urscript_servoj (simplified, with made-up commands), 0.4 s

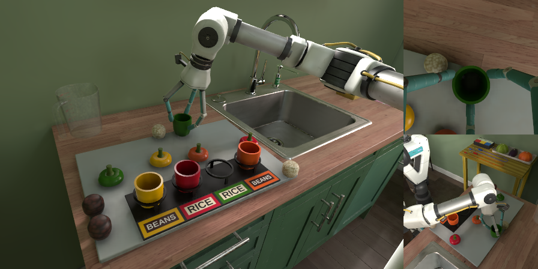R joints 89 23 -73 79 -108 89 -25, 673 4 70, 30 9 -95, -19 -97 -15, 58, tips 0 -34 199, 30 17 200, -32 18 200. Torso joints 322. Camera 54 297 444, 73 -43 -53, -48 -88 6
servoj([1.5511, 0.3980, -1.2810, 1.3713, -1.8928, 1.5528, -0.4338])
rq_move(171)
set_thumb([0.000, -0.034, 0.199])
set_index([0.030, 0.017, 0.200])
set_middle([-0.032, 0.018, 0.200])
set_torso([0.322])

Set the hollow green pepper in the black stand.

servoj([1.6119, 0.4216, -1.2476, 1.4517, -1.8357, 1.6339, -0.3972])
rq_move(193)
set_thumb([0.000, -0.028, 0.199])
set_index([0.021, 0.012, 0.198])
set_middle([-0.022, 0.013, 0.198])
